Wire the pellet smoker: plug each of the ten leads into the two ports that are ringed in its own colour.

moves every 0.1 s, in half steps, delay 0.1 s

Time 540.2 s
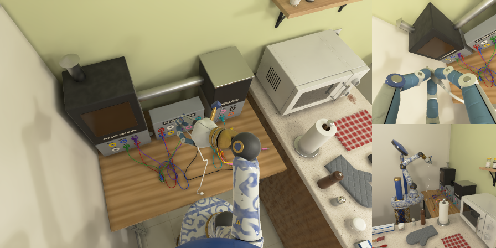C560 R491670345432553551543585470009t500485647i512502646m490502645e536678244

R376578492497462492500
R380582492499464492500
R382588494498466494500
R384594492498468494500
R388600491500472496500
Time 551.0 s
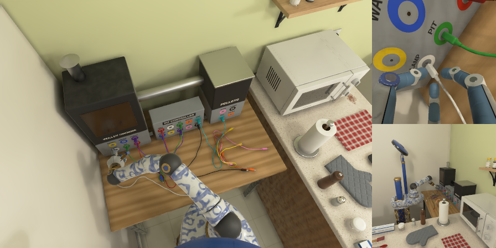C560 R394817379474564572521577439025t500479646i517512647m483510647e481736336

Ri500499500
Rt500501500
hold
Ri499499500
R500500500
R496502502
R494504504
R496504502
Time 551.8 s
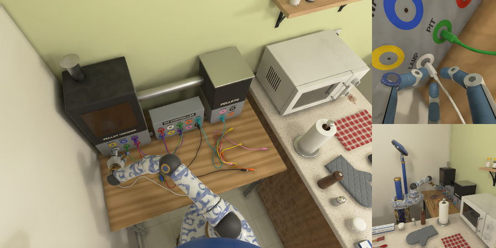C560 R393817379474564572521577439023t500480646i516510647m483510647e480737336

hold
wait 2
Ri499499500
Rt500504500i485490494m516490494
Ri485491494
Ri488493495
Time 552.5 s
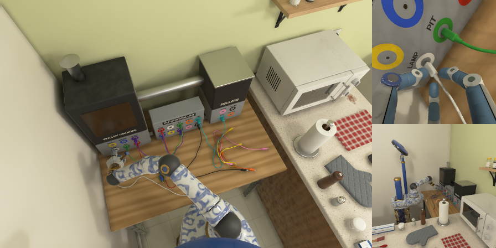C560 R393818379474564572521577439017t500481646i513507646m486508646e479738336

Ri487494494m513494494
Ri481493490m519493490
Ri477492487m523493488
R500500504i475492483m525495485
Ri472492480m528497482
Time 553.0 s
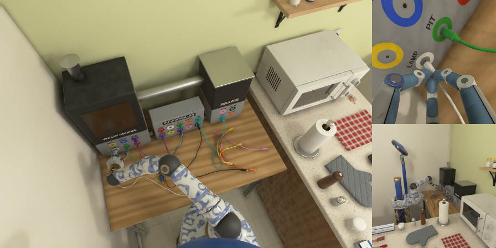C560 R393818378474565572521576439004t500484646i508502646m493500645e479737336

Ri472494480m530498479
hold
hold
hold
R502500506
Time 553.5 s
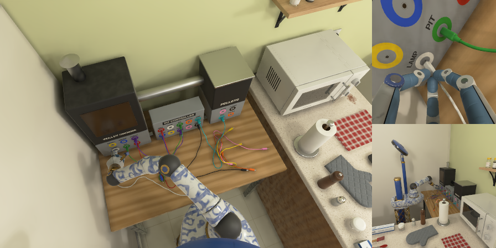C560 R393818378475565572521576439004t500484646i508503646m494501645e479737336

R504502506
R503502508
R501500510
R499498512
R497498514i488496492m509498493
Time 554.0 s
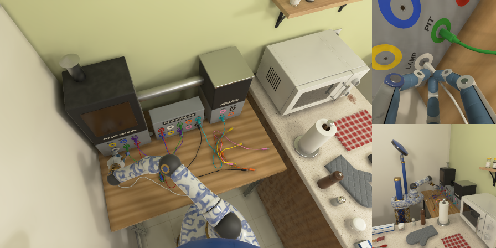C560 R393818379474565572521576439004t500484646i508503646m494502645e480737336

R497498516i483493487m512497490
R497498518i480490484m515495488
R499496518i476486480m520492484
R499496518i477485480m526490480e504508506
R497496520i478484480m526491481
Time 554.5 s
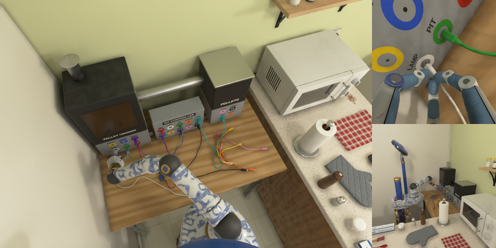C560 R393818380475565571522576439006t500484646i506505644m491504644e480737336

R495496522
R492494524
R494496526
Ri491495497m510497497
Ri486492494m516494494
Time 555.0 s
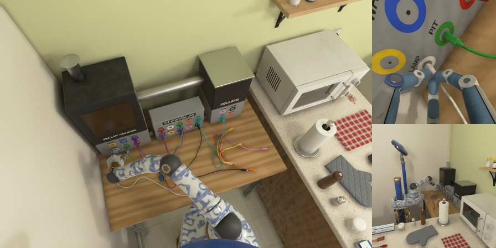C560 R393817380475565571522576438006t500484646i507504644m492503644e480738337

Ri482489491m519492491
Ri481486488m521489488
Ri480486487m522487484
R497502520i496497497m506496495
R499500510t500496501i510506500m485508501
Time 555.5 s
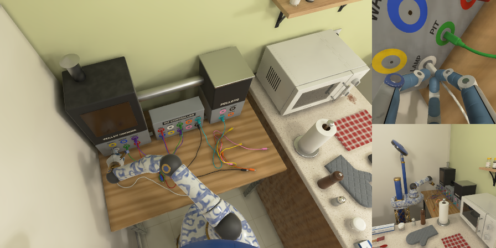C560 R393817380475565571522576438006t500484646i509505647m495504646e480738337

R502498500i512507500m483509501
R503500492i512506500m483507501
Ri504502501m494503501
R502498496i499499500m501499500
R502496496m504498500
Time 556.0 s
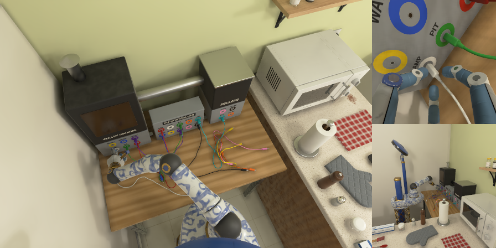C560 R393816380474564572521577439029t500481647i520512647m478512647e481737337

R507484486i498499500
R511470479500502500500m502499500
R523460479498514500500
R535460484496528498500e503478492
R545462487496538498500e499482490
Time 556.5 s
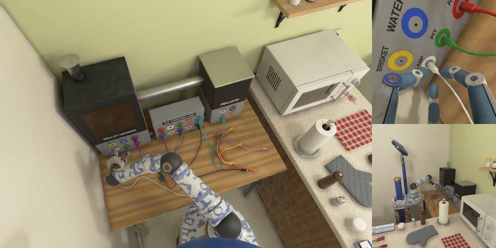C560 R397810376479565573517576438025t500480647i518510647m482510646e482732336

R551464489496544498500e495488490
R553468489494546500500
R553474487494546500500
R553476489494548500500
R553480489494548500500
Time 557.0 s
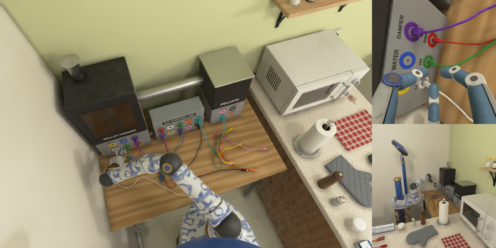C560 R412802373508568573491573432024t500480647i518510647m482510646e481727334

R553482487494548500500
R553484487494548500500
R551488487496548500500e500508502
R551490487496546500500e502510506
R549492485494546502500e502504504
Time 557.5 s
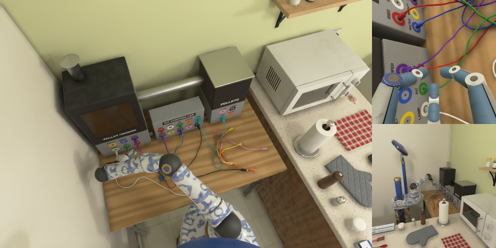C560 R426798369536571560463570439024t500480647i518510647m482510646e481727333

R547492485494548502500e500494496
R545494485496548502500e498492494
R541496485496546504500e500488494
R539498485496546504500e502490496
R537496484498546504500e504490498
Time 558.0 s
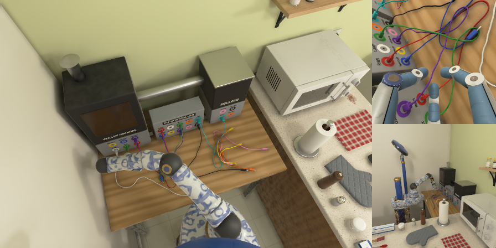C560 R439796365554575538438566458024t500480647i518510647m482510646e482725332

R537498484498546504500e508494507
R535500486496546504500e513498513
R531502488496546504500
R529502488498546504500
R527504488500546504500
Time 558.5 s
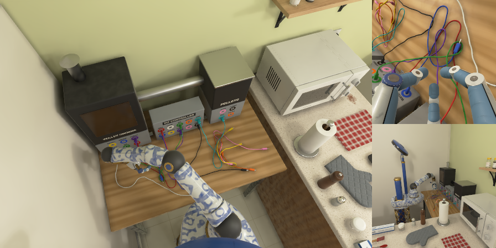C560 R448796360562578511423563486024t500480647i518510647m482510646e484724334

R525504490500546506500
R523506491500546506500
R520506493500546504500
R518508495500546504500
R516510497500546506500
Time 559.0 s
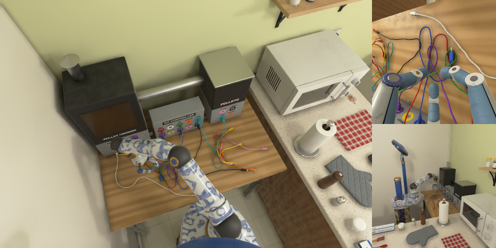C560 R454798357558581486422559520024t500480647i518510647m482510646e490723339

R514512499500546506500e533502524
R512512501502544504500e533504524
R510514503502544504500
R506514504502546504500
R506516506502546504500
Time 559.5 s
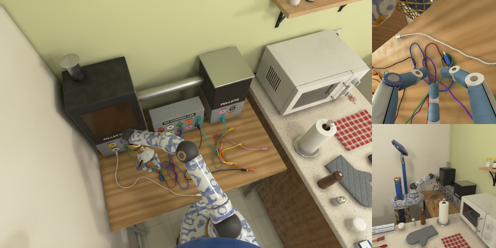C560 R457802356544583466435555552024t500480647i518510647m482510646e498723345

R503520508504546504500
R503522510504546504500
R501522512504544504500
R497524512504540502500
R497526512504534502500
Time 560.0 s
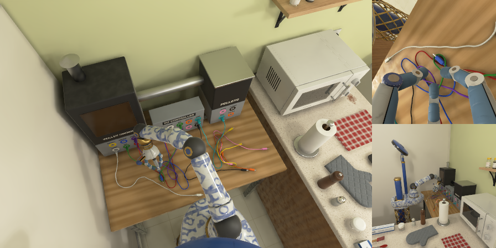C560 R457808358524586455460551576024t500480647i518510647m482510646e506723349

R501530508502524502500
R504530500502512502500
R502520498
R500506500500500500500
hold
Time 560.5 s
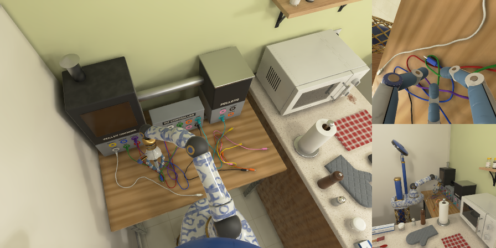C560 R457814359516587453471550582024t500480647i518510647m482510646e509724351

hold
R505502486502498500500t500501499i498499500m501499500
R512506475506496502500
R514510467508492503500e518474495
R516516467508490503500m501500500
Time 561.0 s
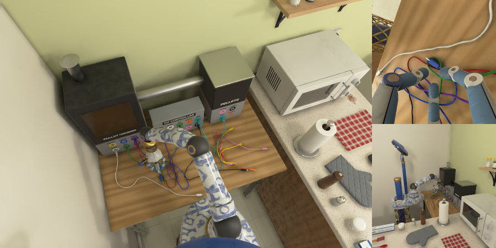C560 R458815356517588456469547582022t500481646i516509647m483509646e510722350

R512522469508490505500
R510528473508492505500
R509532481506494502500
R507536486504496500500
R505534492
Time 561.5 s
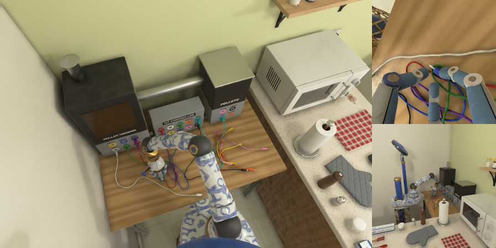C560 R461823349518591463462541582021t500481646i516509647m484510646e512718349

R500526496
R500514498
hold
Ri501500500
hold
Ri491495500m509495500
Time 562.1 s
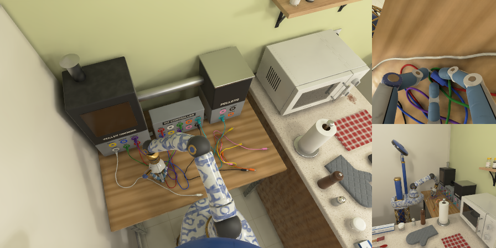C560 R461827348518591463461541583021t500481646i516509646m484509646e510720350

Ri486492496m514492496
Ri488493496m512493496
Ri482491491m517491492
R500500500i483494492m517494492
Ri483497493
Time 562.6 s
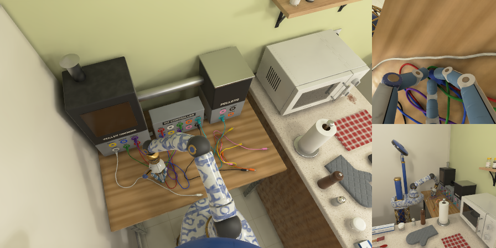C560 R461827348518591463461541583012t500482646i511501646m488502647e510720350

Ri484499493m517498493
hold
hold
hold
R502490496
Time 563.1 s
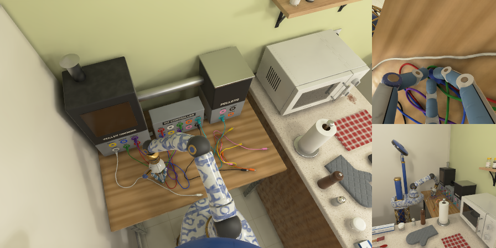C560 R461827348518591463461541583011t500482646i511501647m489501647e510720350

R503482492498502500500
R505478486494510500500
R505478484490516499500
R505480478488522497500
R506482470486526495500
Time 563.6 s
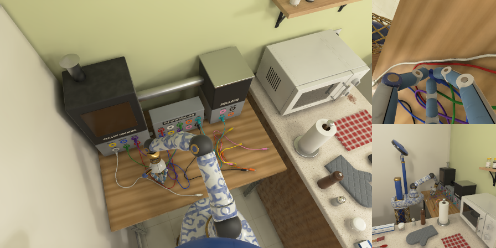C560 R462823345515589458468545584011t500482646i511501647m489501647e513718349

R504486464484526497500
R502490466486526497500
R500494468486524497500
R498496470488520497500
R500496476492514497500
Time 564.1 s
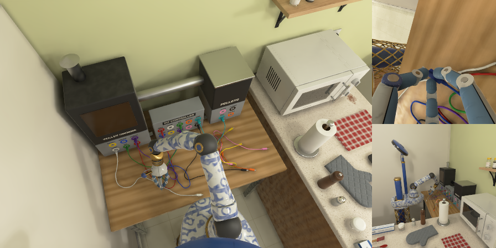C560 R463820336506583444489556582011t500482646i511501647m489501647e517716350

R499496480
R499498488498502500500
R498500496
hold
hold
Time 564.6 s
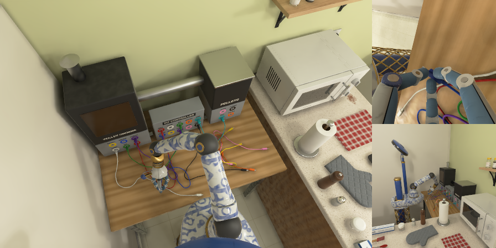C560 R462819332504581442494558581011t500482646i511501647m489501647e518715350

R494498498502524498500e516492499
R488498495504544496500
R488498495504544496500
R484500495504536496500
R480500495504530498500
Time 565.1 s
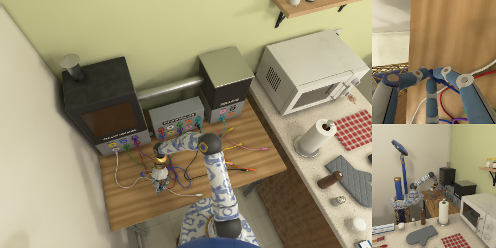C560 R459819331491583445517556581011t500482646i511501647m489501647e521712349

R478500495504528498500
R478500495504528498500
R474502492504530498500
R473502490504530498500
R473502490502528496500
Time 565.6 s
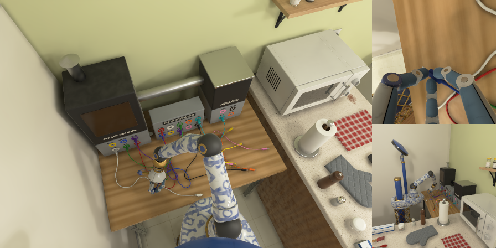C560 R453820330479585452540552576011t500482646i511501647m489501647e520708346

R472502492502528498500
R470504492504528498500
R472504492504530498500
R473504490504530498500
R473506490504530498500
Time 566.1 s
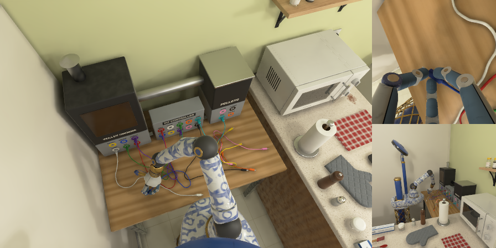C560 R445821328470587462560549564011t500482646i511501647m489501647e516705342

R473506490504528496500
R474508492504528496500
R476508492504528498500
R481510491504528498500
R482512493504528498500
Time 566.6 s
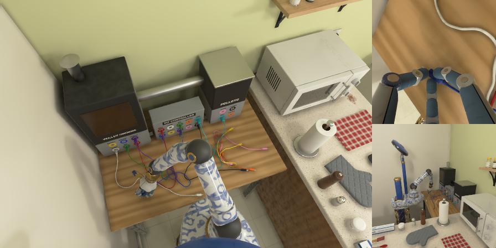C560 R438823326463589474576545547011t500482646i511501647m489502647e509702337

R484512495504530498500
R488514495504530498500
R490514495504528496500
R494516496502526496500
R496510498502518498500
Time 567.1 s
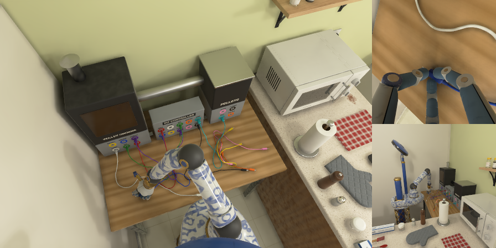C560 R434827325461591487587542527011t500482646i511501647m489502647e502701331

hold
hold
hold
hold
hold
Ri490498495m511498495
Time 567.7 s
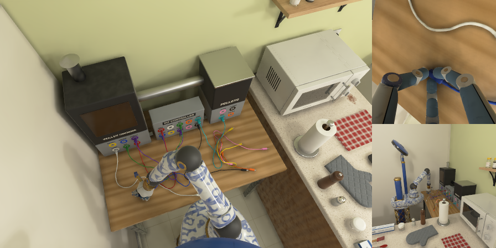C560 R434828325460591490588541523011t500482646i511500647m489502647e500701329

Ri497500499m503500499
Rt500499500i500501500m499500500
Rt500498500i501501500m499501500
Rt500497500i501502500m499502500
Rt500497500i502502500m498502500
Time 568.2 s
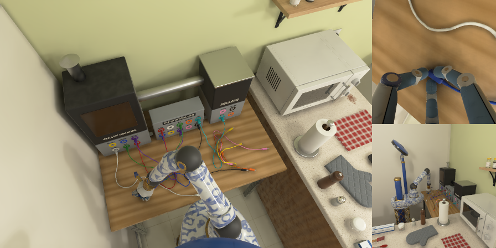C560 R434828325460591490588541523015t500480646i513501647m487502648e500701329

Rt500497500i503503500m496503500
Rt500499500m497502500
Rt500501500
Rt500503500i503505499m497504499
Ri502505499m498504499
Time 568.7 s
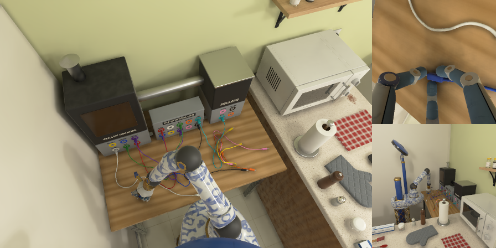C560 R434828325460591490588541523021t500478646i516504647m484505648e500701329

Ri501505500m499504499
R502496500
R508486501
R518472503500500504500i500501500
R530460508497500512500
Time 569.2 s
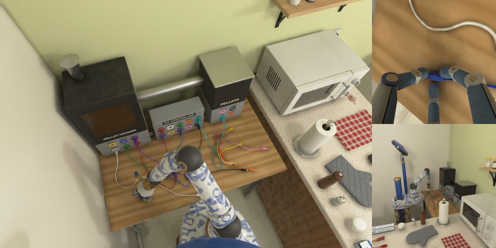C560 R435826325460591490588541523024t500480646i518509647m482509646e501700329

R541456513495500520500
R549460515492500528500
R553468515490500531500
R551474517490500533500
R545482515492500534500
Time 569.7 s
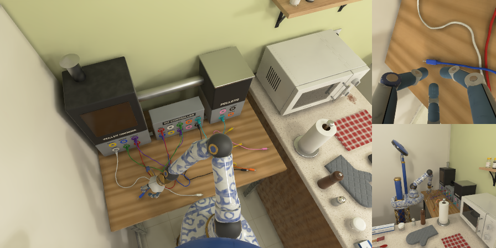C560 R446816328442580485578560520024t500480646i517510647m482510646e529701342

R533494510492500532500
R522506507492500526500
R506516504495500516500
R496520500497500508500
R496514498500500504500
